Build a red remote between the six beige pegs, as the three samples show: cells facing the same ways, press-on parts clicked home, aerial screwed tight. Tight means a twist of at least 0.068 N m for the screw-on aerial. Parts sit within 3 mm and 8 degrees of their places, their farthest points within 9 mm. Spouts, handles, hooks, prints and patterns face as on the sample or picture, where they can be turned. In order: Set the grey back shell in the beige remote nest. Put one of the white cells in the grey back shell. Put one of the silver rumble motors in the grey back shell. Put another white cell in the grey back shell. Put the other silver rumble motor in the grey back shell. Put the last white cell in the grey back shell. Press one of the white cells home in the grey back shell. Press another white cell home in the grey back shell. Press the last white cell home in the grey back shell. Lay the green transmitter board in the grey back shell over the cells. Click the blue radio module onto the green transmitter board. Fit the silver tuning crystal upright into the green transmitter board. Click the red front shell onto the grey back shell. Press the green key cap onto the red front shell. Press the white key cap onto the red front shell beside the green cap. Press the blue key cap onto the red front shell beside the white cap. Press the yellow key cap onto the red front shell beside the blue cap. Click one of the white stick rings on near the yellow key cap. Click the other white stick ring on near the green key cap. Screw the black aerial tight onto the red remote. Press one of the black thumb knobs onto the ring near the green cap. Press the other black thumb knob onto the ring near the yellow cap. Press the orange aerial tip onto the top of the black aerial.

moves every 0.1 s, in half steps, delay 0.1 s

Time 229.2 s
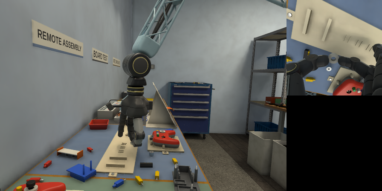C506 R494561416498600504463495593019t500476658i530600674m500519660r470603673e556394426

R538492532499404498500e546502578
R538494532498406499500i500496502m500492497e550506579
R538494532498408499500e552508578
R538492532500410500500e553510574
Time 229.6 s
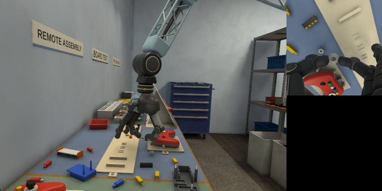C506 R502559423496600502412496548019t500476658i530597675m500519660r470603673e566394442

R537492532501412498500e552512570
R538492532501414498500e555514568
R538492534499416498500e556514565
R542494535499418498500e559514563
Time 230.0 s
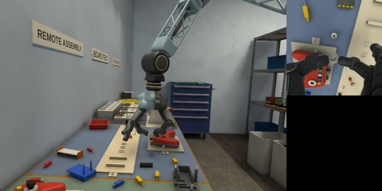C506 R510557429496600500401496486019t500476658i530595676m500518660r470603673e577396456

R545494538500418500500e560512557
R545494538500424500500e559510553
R540502533501442498500e546512541
R530510526501462498500
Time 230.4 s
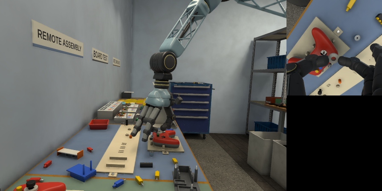C506 R519556437497600498425496434019t500476658i530595676m500518660r470603673e589398468

R515510513500480500500
hold
hold
hold
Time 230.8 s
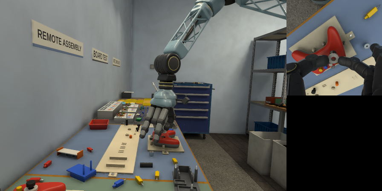C506 R523557440497600498438497422019t500476658i530595676m500518660r470603673e593400472

R502506501501500498500
R504512501
R502516499
R501516498
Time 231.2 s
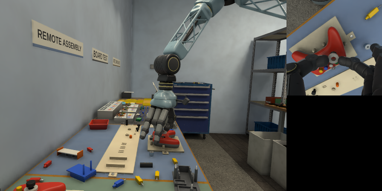C506 R523559440498600498438497422019t500476658i530595676m500518660r470603673e592401472

R500512500
R500510500
R500508500
R500506500
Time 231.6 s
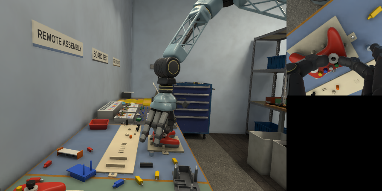C506 R523562440498600498438497422019t500476658i530595676m500518660r470603673e591403472

hold
hold
hold
R500504500t500508496i500501499m500487493r500506496
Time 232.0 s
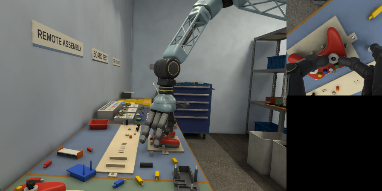C506 R523562440498600498438497422019t500476658i530595676m500518660r470603673e590403472

R500506500t500510495m500484491r500505497
R500508500i500500499
R500510500t500512495m500483491
R500514500i500499500m500482491
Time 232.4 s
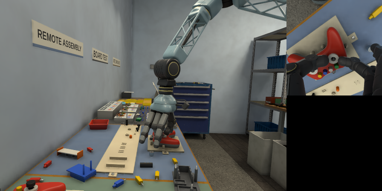C506 R523563440498600498438498422019t500476658i530595676m500518660r470608670e590403472

R500516500
R500520500t500513494m500481490
R500524500m500479489
R502524501t500514494i500500501e495520509
R502526501t500516493m500476488
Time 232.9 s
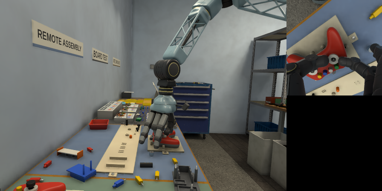C506 R523563440498600499438498422019t500476657i530595676m500519658r470608670e589404472

Rm500475488
hold
hold
hold
hold
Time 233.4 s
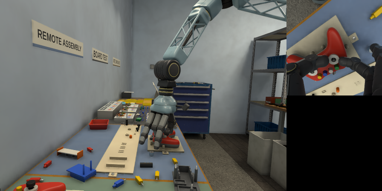C506 R523564440498600499438498422020t500476656i530595677m500519658r470608670e590404472

R500522500t500515494m500476488
R500514500t500507497m500487495
R500506500t500499500m500499500
R502500501m500500501
R502492501t500499500m500501500
R502484501t500499500m500502500
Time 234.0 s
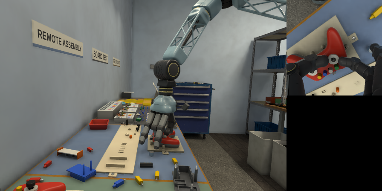C506 R523563440498600498438498422020t500476656i530595677m500519659r470608670e590404472

R500476500t500502501i500530480m500501501r500516487
R500466500i500524485r500513490
R497454503e525476501
R488444519500496500500i500510492e535478508
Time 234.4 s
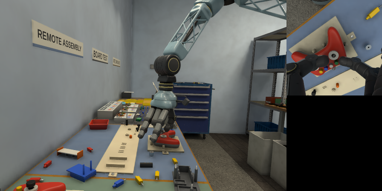C506 R523557441498600498438498422020t500477657i530617663m500521660r470618663e592401471

R475440541500492500500r500505496e539488516
R460446565498484499500r500505496e539506524
R450456583498476499500r500505496e532524532
R446468592498470499500e523540536
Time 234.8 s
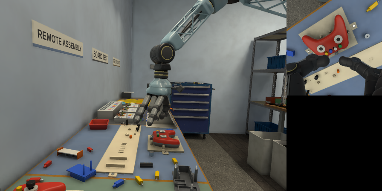C506 R517546450498600498445497417020t500477657i530624657m500520660r470623659e600398474

R443474594500468500500e513546535
R441476593499464502500e505550531
R441476593499462502500e500550527
R444478596500460500500e493554523
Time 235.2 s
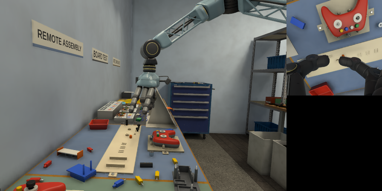C506 R504539472499600496470496405020t500477657i530624657m500520660r470625657e603410483

R443476594500460500500e487552517
R443476594500460500500e480554513
R441474593501462502500e473550507
R443476594501464502500e464550502
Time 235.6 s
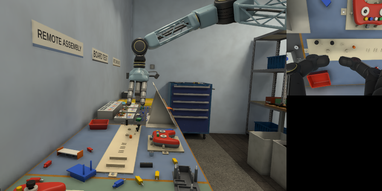C506 R494535489500600495495495400020t500477657i530624657m500520660r470625657e601419486

R443478594502466501500e456552495
R444494590502468501500e447560490
R446512584502474501500e437570486
R459540563502482501500
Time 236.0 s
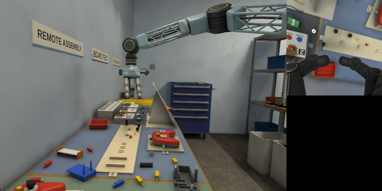C506 R483532508501600494518494402020t500477657i530624657m500520660r470625657e592430485

R475562536502490501500
R489566516504494501500
R496554505
R499530498
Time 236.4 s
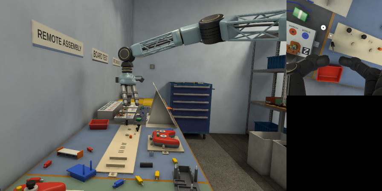C506 R478543516502600494526494404019t500477657i530624657m500520660r470625657e583444483

hold
hold
hold
R500512500
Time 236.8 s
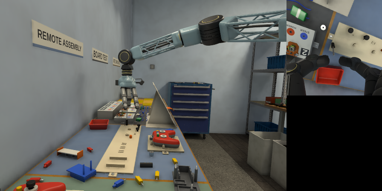C506 R478546515501600495526495403019t500477657i530624657m500520660r470625657e583445483

R500524500t500501500m500498500
R501538498t500504500m500496500
R501542498t500503499i500498501m500494498r500498502e499526502
R501544498t500501500i500500499m500499500r500500499e499530502
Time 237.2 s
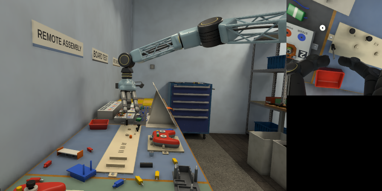C506 R478551515501600495525495403015t500479657i530624657m500518660r470625657e582447483

R502542501t500502500i500501499m500499500
R500538500t500504498i500499501m500493497r500498501
R500528500t500500501i500501500m500500501r500503498
R500522500t500501500m500498500
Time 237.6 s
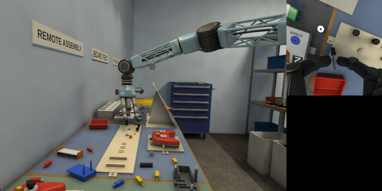C506 R478560515501600495525495403007t500482657i530624658m500513658r470619662e581454483

R502516501t500500501i500501499m500503502r500503497
Rr500504496
hold
R500498500i500504497
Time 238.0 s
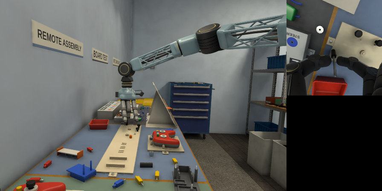C506 R478562515501600495525495403010t500481658i530621660m500515660r470620661e581455483

Ri500503497
Rt500502500i500503497m500498500r500504496
Rt500505500m500495500
hold
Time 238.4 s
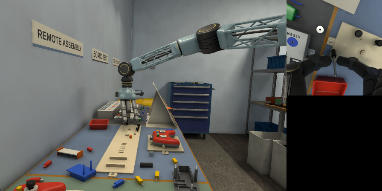C506 R478562515501600495525495403009t500482658i530624657m500515660r470620661e581455483

Rt500504500m500495500
Rt500504500m500495500
Rt500502498i500499501m500495497r500504496
Rt500508494i500494505m500485490r500501499
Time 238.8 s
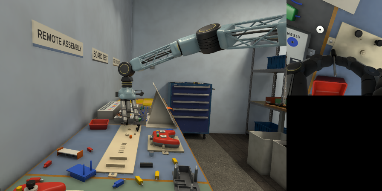C506 R478562515501600495525495403001t500486658i530624657m500511661r470620661e581455483

Rt500513490i500493506m500477483r500497502
R501498498t500515490i500492506m500476482r500495504
R501484498t500515491i500492506m500476484r500494504
R500466500i500492506r500496503
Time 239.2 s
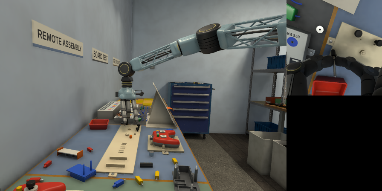C506 R478562515501600495525495403000t500487656i530617663m500509659r470613667e581455483

R500442500i500492505
R500426500i500492505m500475483r500500499e514458502
R501408498i500492505e515454505
R504402493i500492505
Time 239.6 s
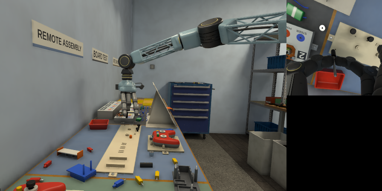C506 R478550515501600496525495403000t500487657i530607670m500509659r470607671e582448483

R512406472498488499500i500492505r500502498
R526424447498474499500
R539462424500462500500
R546496409500452500500e549458517
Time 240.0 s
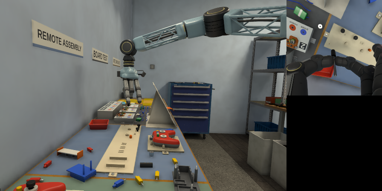C506 R482532508501600496537495407000t500487657i530599675m500509659r470602674e588435484

R549522404499444498500e543480517
R549526406497438497500e537490515
R547528403496436499500e530488511
R547526403498434499500e526490510
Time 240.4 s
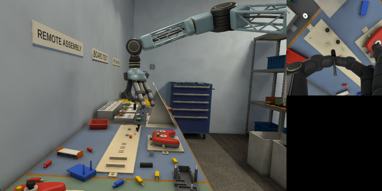C506 R493537486503600497574495433000t500487657i530598675m500509659r470602674e599427488

R547526403498434499500e522494509
R547526403498436499500e517498507
R547526403498440499500e512496503
R546526407499444498500e508498502
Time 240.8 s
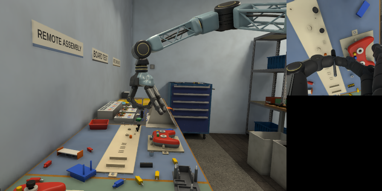C506 R501541469504600499595496468000t500487657i530598675m500509659r470602674e602426489

R543526417499454498500e500500500
R538526428498466499500e499506502
R526524447498480499500
R518524466498488499500
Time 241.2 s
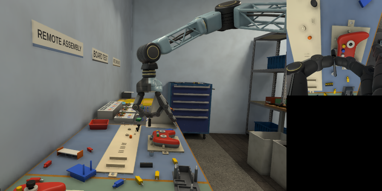C506 R510547453505600500600495498000t500487657i530598675m500509659r470602674e603425489

R507516483
hold
R500498500
hold
R500500500
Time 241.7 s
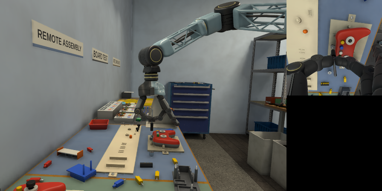C506 R511549449505600500600495501000t500487657i530598675m500509659r470602674e602426489

R498508499502500501500
R498516499504498501500
R498520499
R500518500502500501500
R500516500
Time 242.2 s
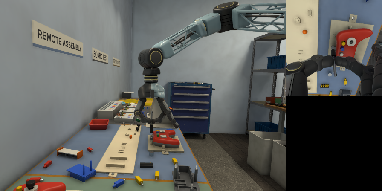C506 R511552449505600501600495502000t500487657i530598675m500509659r470602674e601427489

R500514500e496512501
R500510500e496512501
R500508500e498510501
R501506498
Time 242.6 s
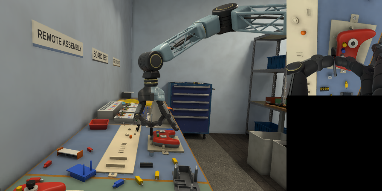C506 R511555450505600502600495502000t500487657i530598675m500509659r470602674e600429489

R501506498
R500504500
R500504500
hold
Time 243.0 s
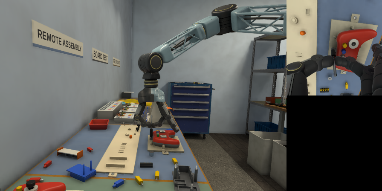C506 R511556450505600502600495502000t500487657i530598675m500509659r470602674e600430489

hold
hold
R500500500
R500502500
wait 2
R500502500500526500500
R501502498500554500500e495496496
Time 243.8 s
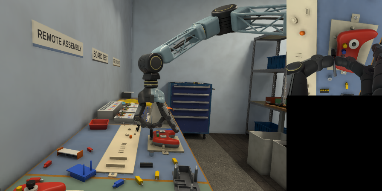C506 R511557449505600502600495500000t500487657i530598675m500509659r470602674e599430489

R501502498500576500500
R500502500500586500500e497494497
R500502500500590500500
R498504499500590500500e499488496
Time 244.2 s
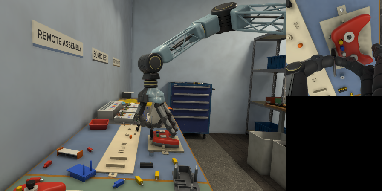C506 R511557449505600500589495455000t500487657i530598675m500509659r470602674e599428488

R498504499500592500500e499488496
R500502500500592500500
R500502500500592500500e498482493
R500502500500592500500
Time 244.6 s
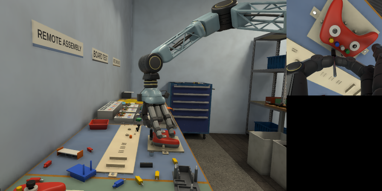C506 R510557449504600496544495410000t500487657i530598675m500509659r470602674e598425487

R498504501500590500500e493476488
R498502501500588500500e495476488
R499502502502588501500
R501502502502588501500e492470483
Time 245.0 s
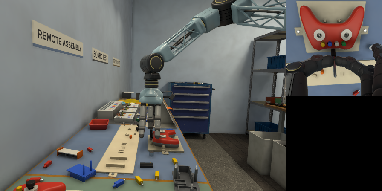C506 R510557449500600495474495404000t500487657i530598675m500509659r470602674e597418484

R500502500500588500500
R500502500500586500500
R499502502500584500500e484466477
R499502502500584500500
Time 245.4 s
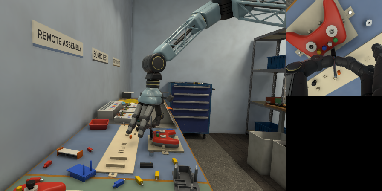C506 R510557450497600496422495437000t500487657i530598675m500509659r470602674e594411479

R501502502499584502500e483468472
R502502501502586501500
R502502501502586501500e475466464
R500502500500586500500
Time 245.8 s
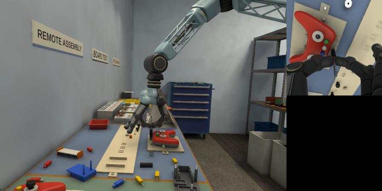C506 R510557450495600498400495493000t500487657i530598675m500509659r470602674e590404472

R502502501500586500500
R502502501500588500500e467468455
R500502500502590501500
R502502501500592500500e466472452
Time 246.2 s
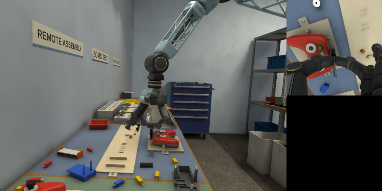C506 R510557450495600501415495553000t500487657i530598675m500509659r470602674e584397463

R502502501500594500500
R502502501500596500500e468480453
R502502499501600498500
R502502499499604498500e469486455
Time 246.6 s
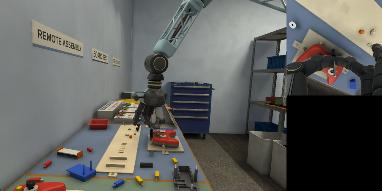C506 R511557450496600503459495591000t500487657i530598675m500509659r470602674e579393456

R501502498498608499500
R501502498498614499500e471490456
R501502498498616499500
R501502498498618501500
